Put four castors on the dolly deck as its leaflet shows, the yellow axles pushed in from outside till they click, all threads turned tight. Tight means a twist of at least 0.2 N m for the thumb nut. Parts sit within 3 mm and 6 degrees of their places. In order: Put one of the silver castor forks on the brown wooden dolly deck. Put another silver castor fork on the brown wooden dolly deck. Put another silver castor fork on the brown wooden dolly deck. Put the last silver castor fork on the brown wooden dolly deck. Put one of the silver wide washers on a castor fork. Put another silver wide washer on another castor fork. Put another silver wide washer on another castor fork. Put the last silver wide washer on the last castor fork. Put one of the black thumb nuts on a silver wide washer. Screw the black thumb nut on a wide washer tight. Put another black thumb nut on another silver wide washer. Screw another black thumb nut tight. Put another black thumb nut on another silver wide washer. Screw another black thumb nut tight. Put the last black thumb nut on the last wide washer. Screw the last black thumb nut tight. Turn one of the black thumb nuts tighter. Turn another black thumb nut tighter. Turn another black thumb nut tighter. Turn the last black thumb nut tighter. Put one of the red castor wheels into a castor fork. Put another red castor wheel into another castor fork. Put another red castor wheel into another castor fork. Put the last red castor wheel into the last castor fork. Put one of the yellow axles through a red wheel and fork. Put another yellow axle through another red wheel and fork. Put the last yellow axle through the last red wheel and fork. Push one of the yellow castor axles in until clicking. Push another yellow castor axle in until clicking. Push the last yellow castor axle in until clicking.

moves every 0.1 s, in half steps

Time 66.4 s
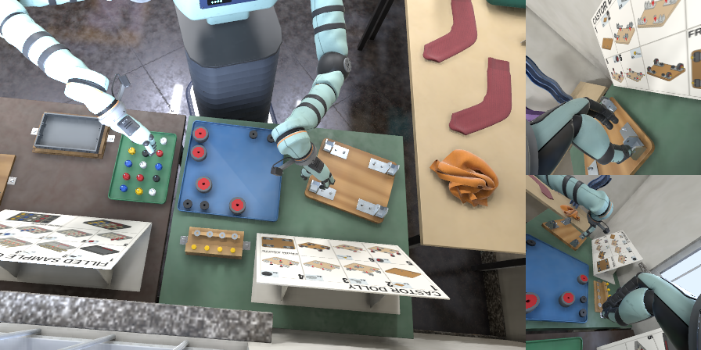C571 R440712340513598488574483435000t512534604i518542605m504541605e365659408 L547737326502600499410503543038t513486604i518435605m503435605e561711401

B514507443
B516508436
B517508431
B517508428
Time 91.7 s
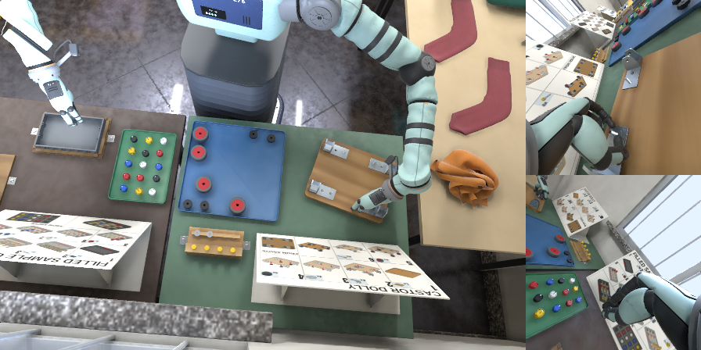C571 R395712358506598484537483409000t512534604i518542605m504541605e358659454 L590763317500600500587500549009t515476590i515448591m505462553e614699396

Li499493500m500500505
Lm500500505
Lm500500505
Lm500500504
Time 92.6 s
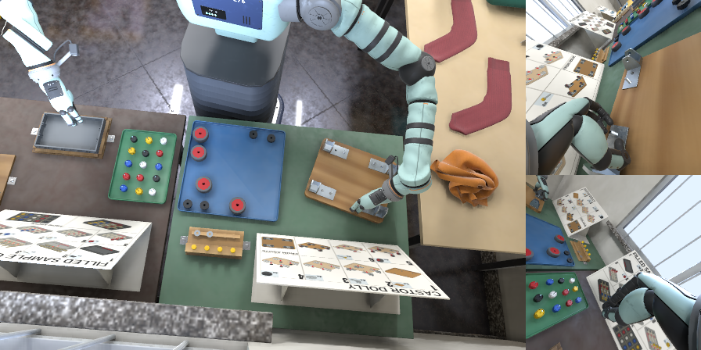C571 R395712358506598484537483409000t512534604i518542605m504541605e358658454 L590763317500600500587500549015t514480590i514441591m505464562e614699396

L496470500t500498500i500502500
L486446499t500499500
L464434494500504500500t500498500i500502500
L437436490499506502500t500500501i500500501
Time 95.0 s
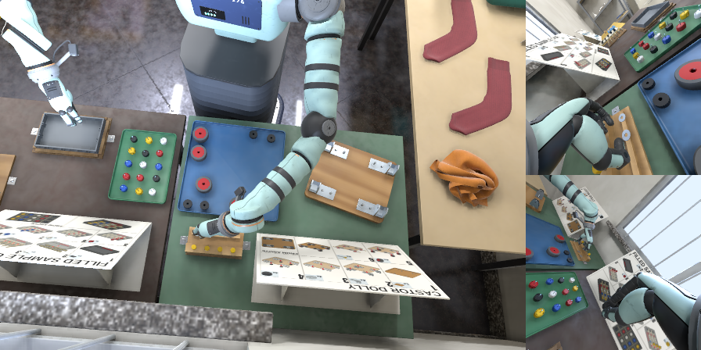C571 R394713358506598484537483409000t512534604i518542605m504541605e358658454 L478757295500600501597499523014t514479591i514442591m505464562e547706354

L492518499
hold
hold
hold
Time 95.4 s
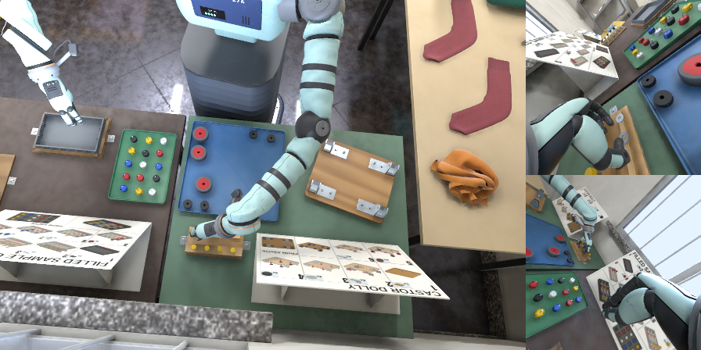C571 R394713358506598484537483409000t512534604i518542605m504541605e358658454 L476759294500600500597500523014t514479591i514442591m505464562e544707354

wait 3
L503496503
hold
hold
L504510501
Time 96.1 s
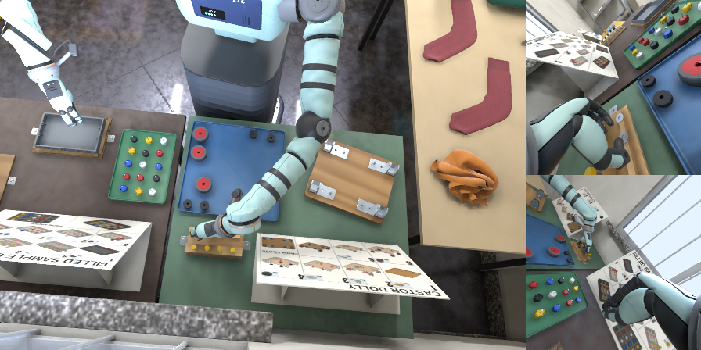C571 R394713358507598484537483409000t512534604i518542605m504541605e358658454 L476759294500600500597500523014t514479591i514442591m505464562e545707354

L506524502
L503524503
L503516503
L503506503
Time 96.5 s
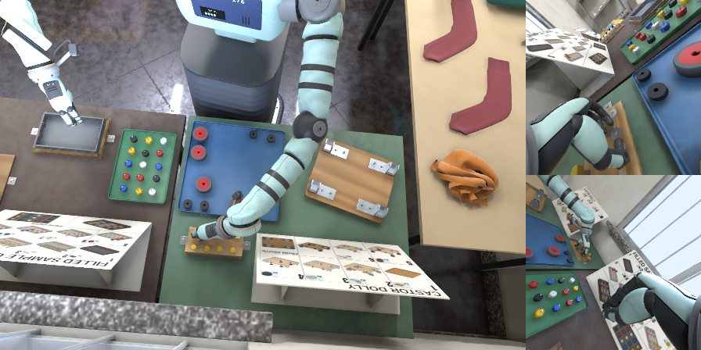C571 R394713358507598484537483409000t512534604i518542605m504541605e358658454 L477764294500600500597500523014t514479590i514442591m505464562e543709355

L503502503
Li500500501
Lt501497500i500502501
Lt501495500i501504501
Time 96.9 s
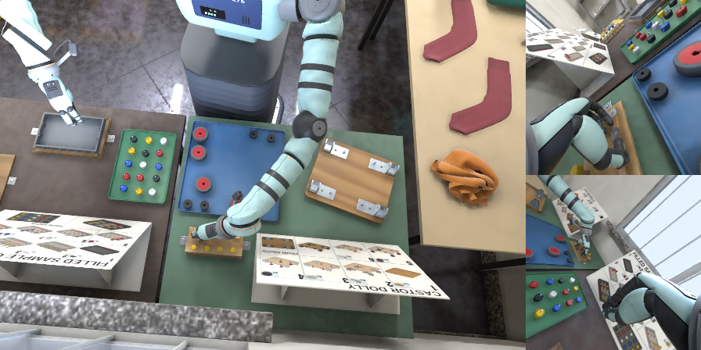C571 R394713358507598484537483409000t512534604i518542605m504541605e358658454 L477764294500600500597500523013t514478590i514443591m505464562e543709355

Li500504501
Li500504501
Li500504501
Lt500499500i501504501
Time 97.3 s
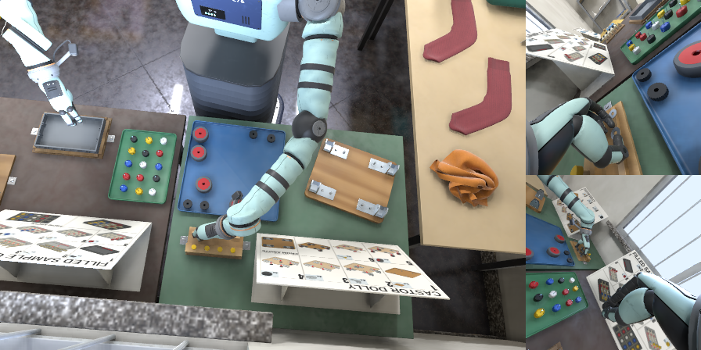C571 R394713358507598484537483409000t512534604i518542605m504541605e358658454 L476764294500600500597500523006t515474590i515448591m505464562e543709355

Lt500498500i501504501
Li501504501
Lt500499499i500501499
Lt500496498i500504498m500500498
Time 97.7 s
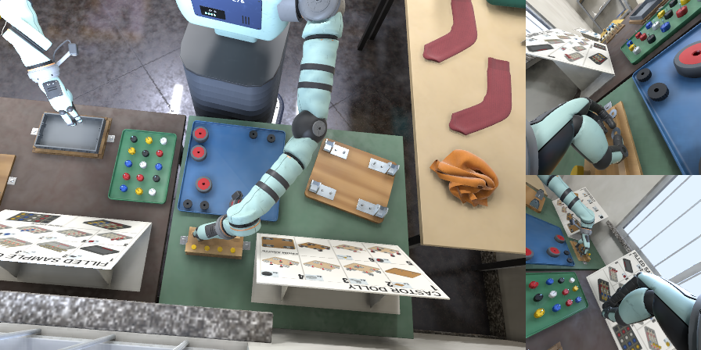C571 R394713358507598484537483409000t512534604i518542605m504541605e358658454 L476764294500600500597500523005t515474590i516449591m505464562e543709355

Lt501493497i501506497m500500497
hold
Li501507497m500500497
Lt501493497m500500497
hold
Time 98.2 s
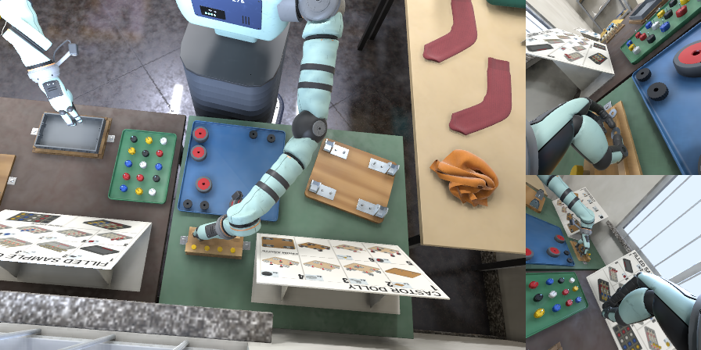C571 R394713358507598484537483409000t512534604i518542605m504541605e358658454 L477764294500600500597500523005t515474590i515449591m506464558e543709355

L505498504m500500497
L509486506500502500500
L513468510500504500500
L527450519500512500500m500500498
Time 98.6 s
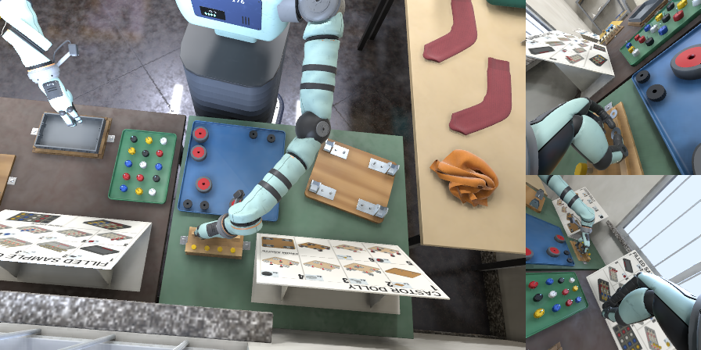C571 R394713358507598484537483409000t512534604i518542605m504541605e358658454 L478762295500600500598500522005t515474590i515449591m506464555e546709355

L541442527500522500500
L556438537502530501500
L570440547502534501500i501507497m500499499e575480501
L583454552502538501500
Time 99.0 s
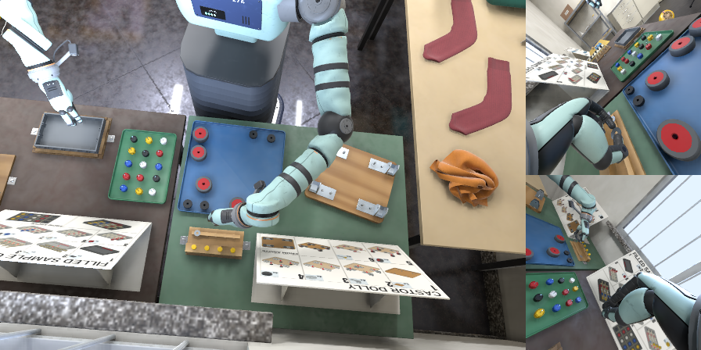C571 R394713358507598484537483409000t512534604i518542605m504541605e358658454 L489749303500600499600500501005t515474590i515449591m506463553e561706355

L591472557502538501500
L592486560502538501500
L594494563503538499500
L594498561503538499500t500492497i501508497
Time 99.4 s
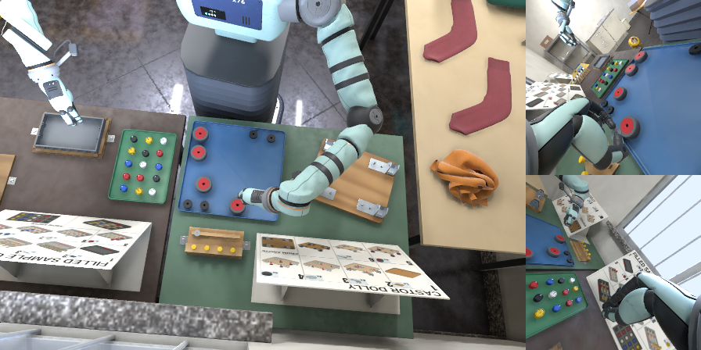C571 R395713358507598484537483409000t512534604i518542605m504541605e358658454 L510745315500600498596500473006t515474590i515450591m506463553e580705361

L594498561504538500500
L594498561504538500500
L594498561503538499500
L594498563503538499500
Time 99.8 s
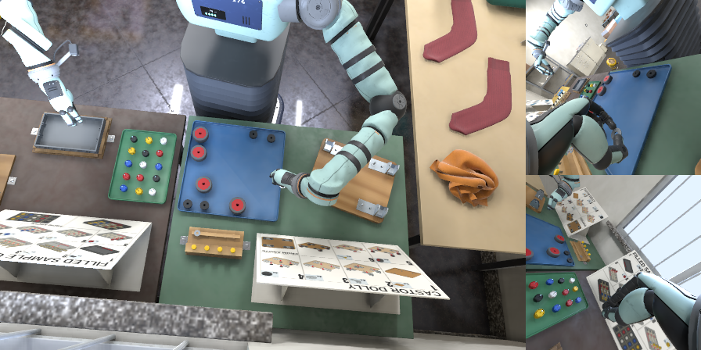C571 R395713358507598484537483409000t512534604i518542605m504541605e358658454 L530745328500600499585499447006t515474591i515450592m506463553e595702370

L592498562503538499500
L592498560503538499500
L592498560502536501500
L594498563502536501500
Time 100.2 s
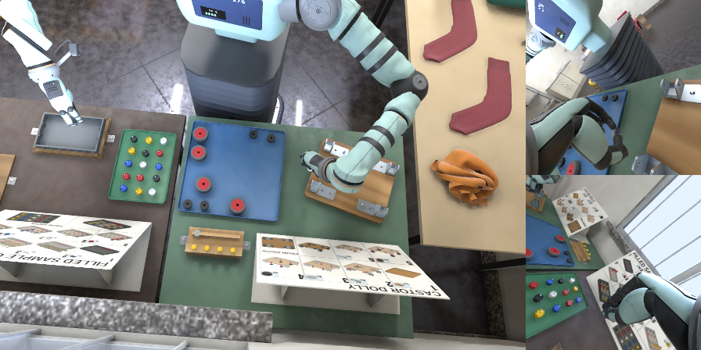C571 R395713358507598484537483409000t512534604i518542605m504541605e358658454 L551745341499600499567499426006t515474591i515450592m506463553e607695380

L594500563503538499500
L591510559503538499500
L585520557503536499500
L572534547501534498500
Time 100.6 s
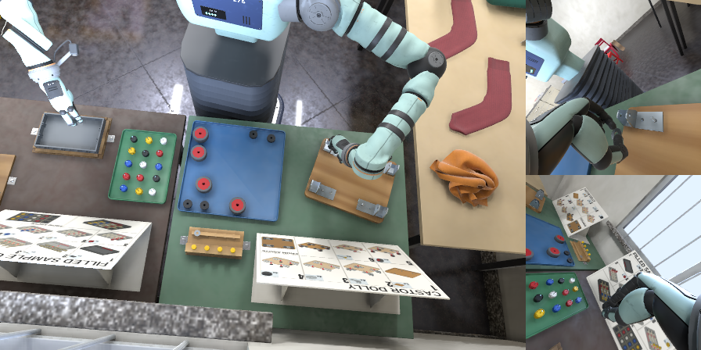C571 R395712358507598484537483409000t512534604i518542605m504541605e358658454 L571748354499600500543500410006t515474591i515450592m506463553e615687391

L556544537501528498500
L539542526501516498500
L523532518501508498500
L511516511
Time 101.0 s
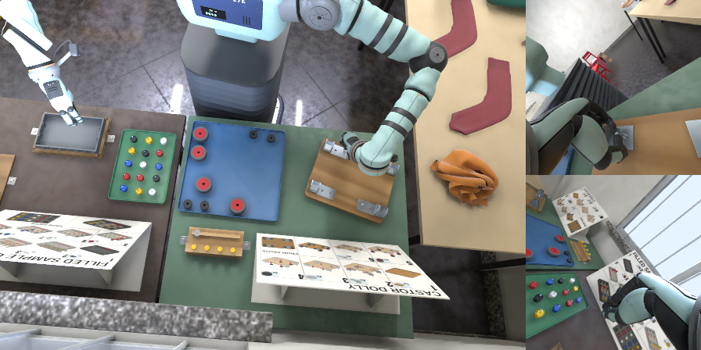C571 R395712358506598484537483409000t512534604i518542605m504541605e358659454 L580757360500600500530500405006t515474591i515450592m506463553e617690396

hold
L501498503
hold
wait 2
L497498501
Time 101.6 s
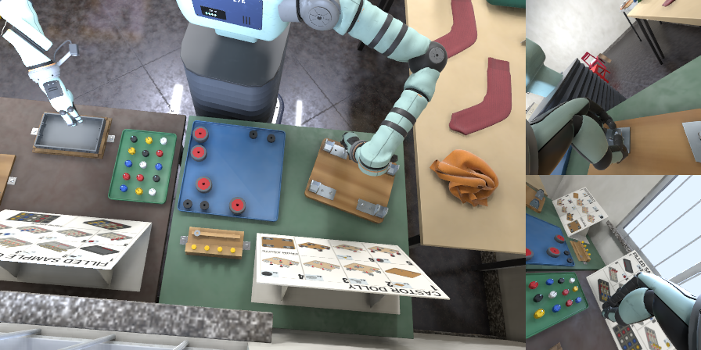C571 R395712358506598484537483409000t512534604i518542605m504541605e358659454 L580758360500600500530500405006t515474591i515450592m506463553e617690396

hold
hold
hold
L497496501
L496498500
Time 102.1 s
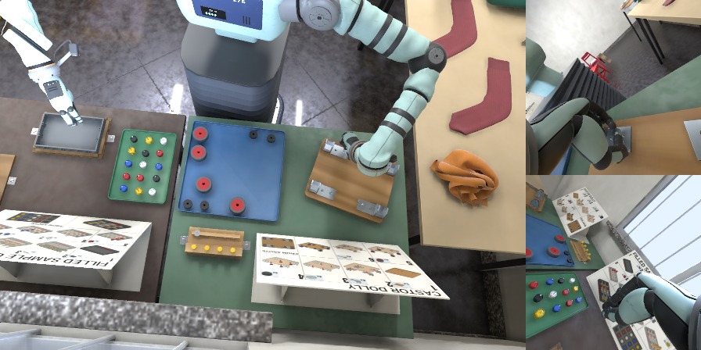C571 R395712358506598484537483409000t512534604i518542605m504541605e358659454 L580758360500600500530500405006t515474591i515450592m506463553e617690396

L496500500i502508495
L497504501
L499508502
L501508503
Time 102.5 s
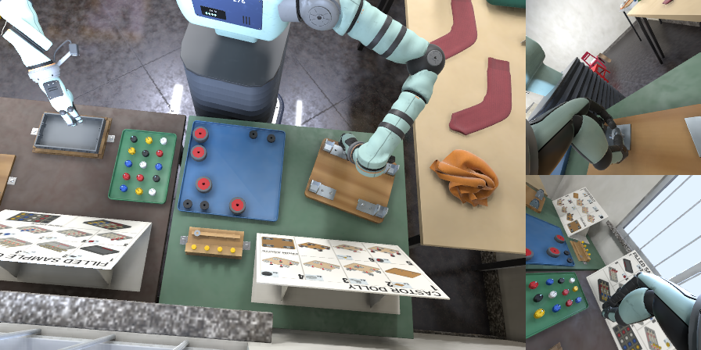C571 R395712358506598484537483409000t512534604i518542605m504541605e358659454 L579759360500600500530500405006t515475591i516450591m506463553e617691395

L501510503
L500512500
L500510500
L499506502
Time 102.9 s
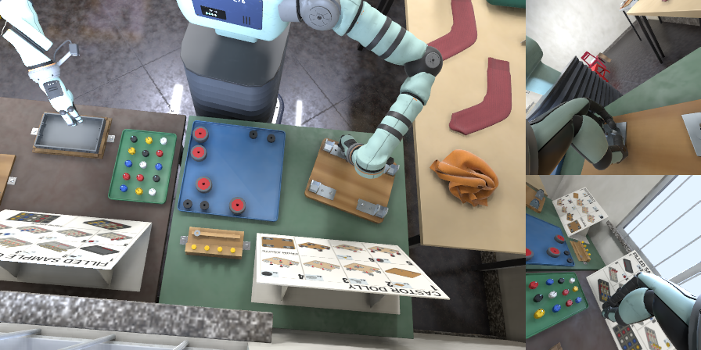C571 R395712358506598484537483409000t512534604i518542605m504541605e358659453 L579762360500600500530500405006t515475591i516450591m506463553e616694395

hold
hold
Lt500492497i500506497
Lt500497499i500503499
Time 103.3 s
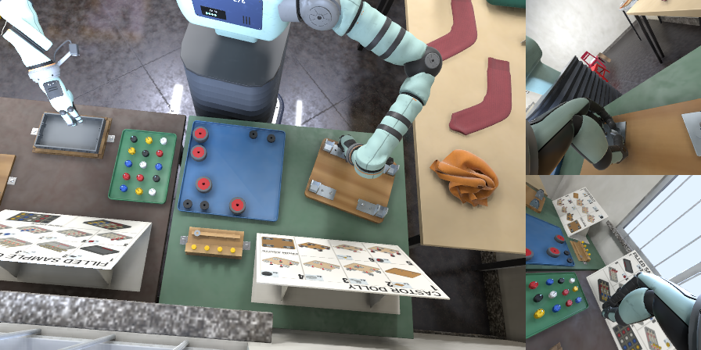C571 R395712358506598484537483409000t512534604i518542605m504541605e358659453 L579762360500600500530500405006t515475591i515450591m506463553e616694396

Lt500501500i501500500
Li501499500
Lt500502500i500498500
Lt500504500i499495500m500500501
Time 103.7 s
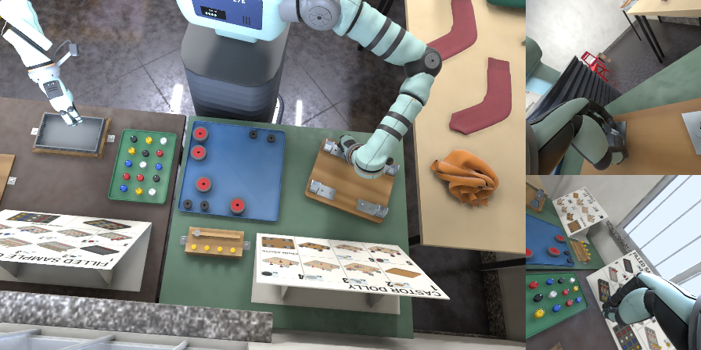C571 R395713358506598484537483409000t512534604i518542605m504541605e358659454 L579762360500600500530500405008t515476591i516449591m506463553e616694395

Lt499506500i498492500m500501505
Lm500501506
Lt499502499m500501506
Lm500500505
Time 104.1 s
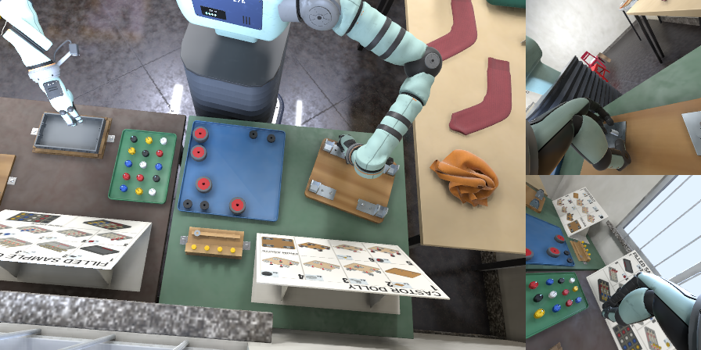C571 R395712358506598484537483409000t512534604i518542605m504541605e358659454 L579762360500600500530500405015t514481591i514441591m506464560e616694395

hold
hold
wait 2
Lt500499500i500501500
L498478499t500498500i500502500
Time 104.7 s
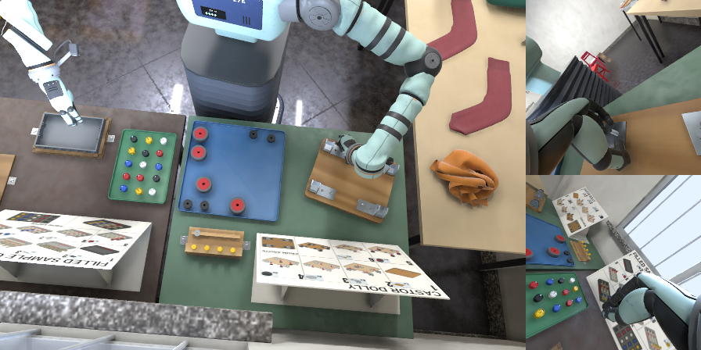C571 R395713358506598484537483409000t512534604i518542605m504541605e358659454 L579762360500600500530500405015t514480590i514442591m506464562e616694395

L493454497t500499500i500501500
L477440489500490500500
L456436476500476500500
L437450464502470501500
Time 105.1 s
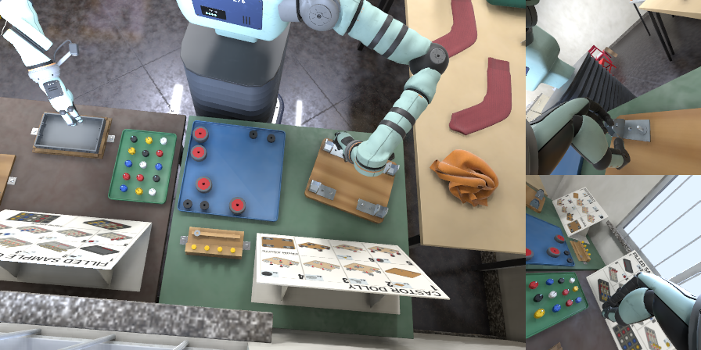C571 R395712358506598484537483409000t512534604i518542605m504541605e358659454 L572750355501600500541500409014t514479590i514442591m506464562e616687393

L423470455501468503500
L416484450499466502500
L413492449499466502500e460546454
L412496450499466502500
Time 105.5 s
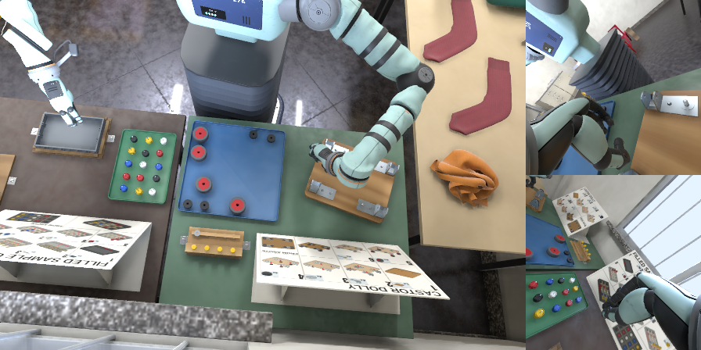C571 R395712358506598484537483409000t512534604i518542605m504541605e358658454 L553747344500600501562501422014t514479590i514442591m506464562e609694383

L412498450497466501500
L412498450498466499500
L410498450497466501500
L411498448497466501500
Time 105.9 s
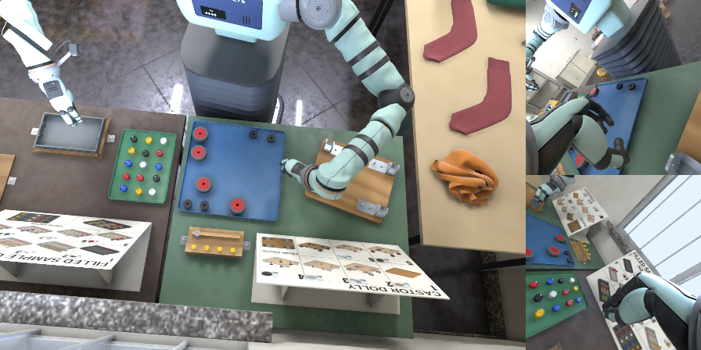C571 R395713358506598484537483409000t512534604i518542605m504541605e358658454 L533747333501600501580500440014t514479590i514442591m506464562e598701373

L413498449497466501500
L412498450497466501500
L412498450497466501500
L413498449497466501500
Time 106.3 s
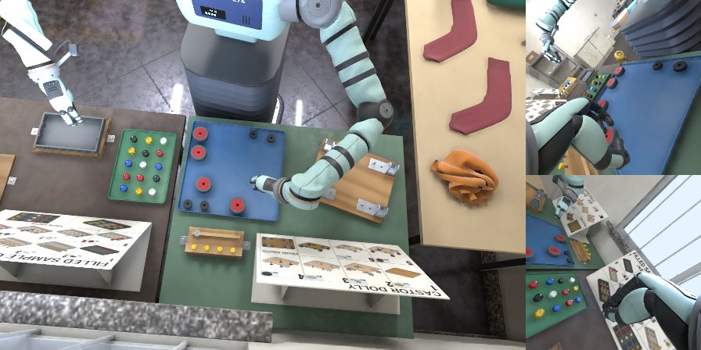C571 R395713358506598484537483409000t512534604i518542605m504541605e358658454 L513747321501600501593500463014t514479590i514442591m506464562e585705364

L413498449497466501500
L412498450497466501500
L412498450497466501500
L413498449497466501500
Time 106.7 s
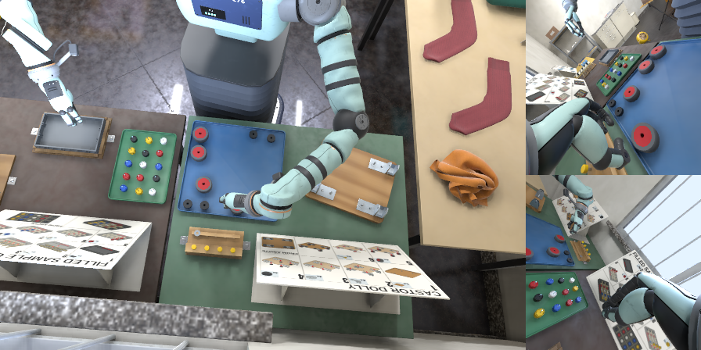C571 R395713358506598484537483409000t512534604i518542605m504541605e358658454 L493747310500600502599500487014t514479590i514442591m506464562e569706357

L415500449497466501500
L416510452496466500500
L421522454496466500500
L436534462496470500500
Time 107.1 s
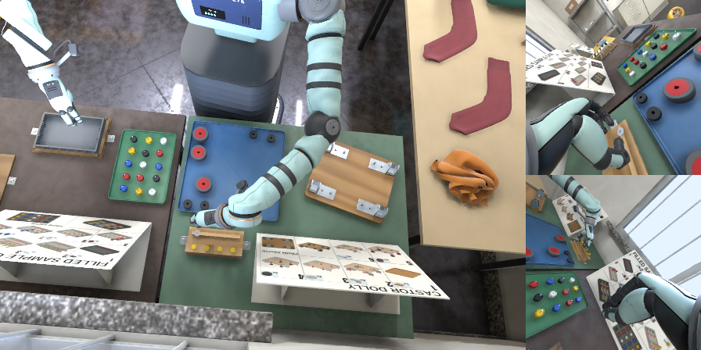C571 R394713358506598484537483409000t512534604i518542605m504541605e358658454 L475750299500600501599500512014t514479590i514442591m506464562e550704353

L451544472496474500500
L466542482497482501500
L479534488
L491520494
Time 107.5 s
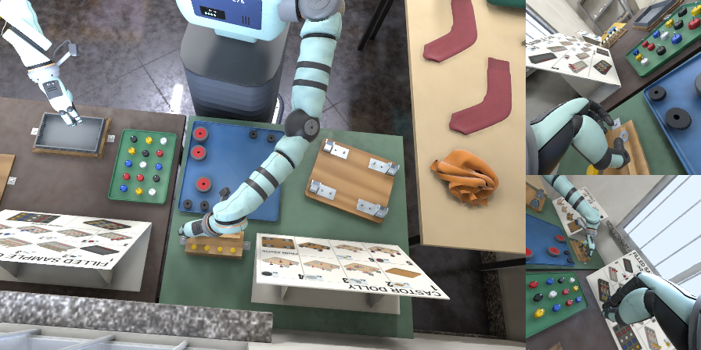C571 R394713358506598484537483409000t512534604i518542605m504541605e358658454 L468759295500600501597500522014t514479590i514442591m506464562e537705354

L497506501
hold
L503498503
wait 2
L503496503
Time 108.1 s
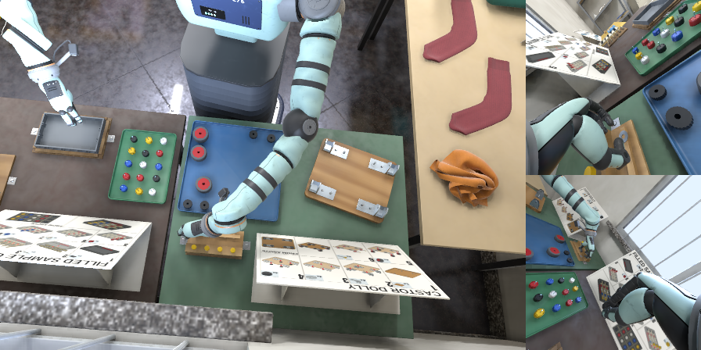C571 R394713358507598484537483409000t512534604i518542605m504541605e358658454 L468760295500600500597500522014t514479590i514442591m506464562e536706354

L505496504
hold
hold
L503510503
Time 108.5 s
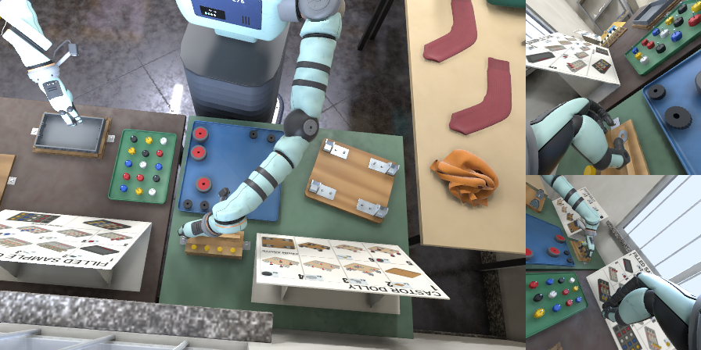C571 R394713358507598484537483409000t512534604i518542605m504541605e358658454 L468759295500600500597500522014t514479590i514442591m506464562e537706354

L503522503
L503522503
L503514503
L504506501
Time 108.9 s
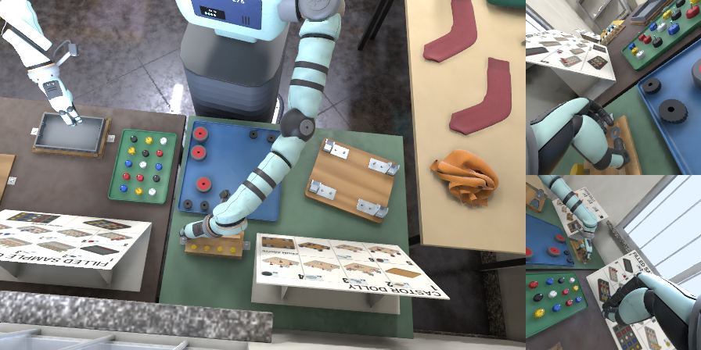C571 R394713358507598484537483409000t512534604i518542605m504541605e358658454 L468764295500600500597500522014t514479590i514443591m506464562e534707355

hold
L503500503
Lt500498500i500502501
Lt501496500i501504501
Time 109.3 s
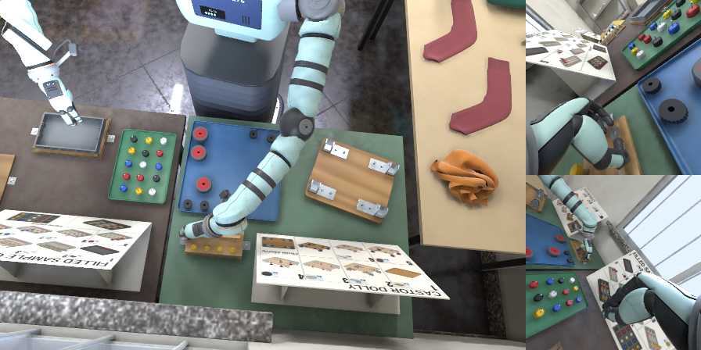C571 R394713358507598484537483409000t512534604i518542605m504541605e358658454 L468764295499600500597501522013t514479590i514443591m506464562e534707355

hold
Lt500496501i500504501
Li500504501
Lt500498500i500504501
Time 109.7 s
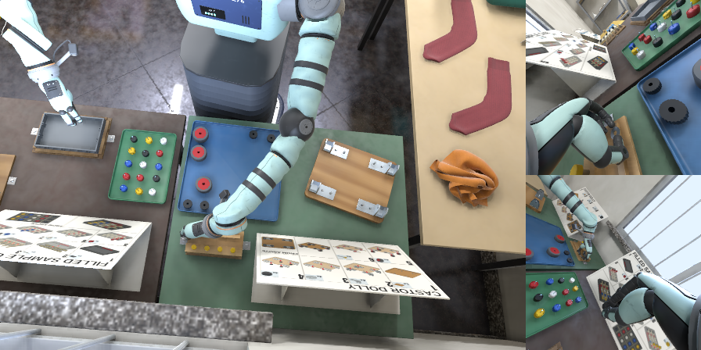C571 R394713358507598484537483409000t512534604i518542605m504541605e358658454 L468764295499600500597501522006t514475591i515448591m506464562e534707355

Lt500498500i500504501
Lt500501500i500501500
Lt500498498i500503498m500500499
Lt501495497i501505497m500500497
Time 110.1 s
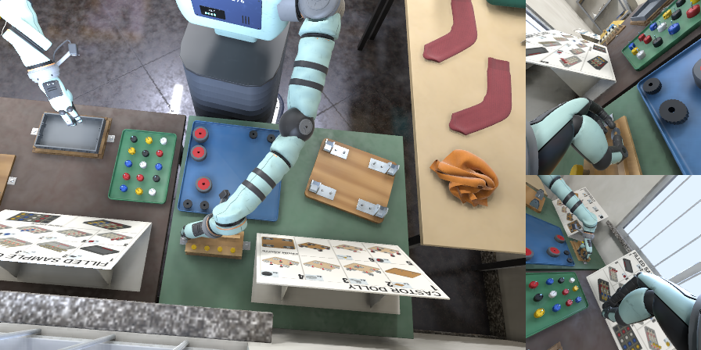C571 R394713358507598484537483409000t512534604i518542605m504541605e358658454 L468764295500600500597500522006t514475590i515449591m506464561e534707355

Lt501493497i501506497
Li501507497m500500497
Lm500500497
hold
hold
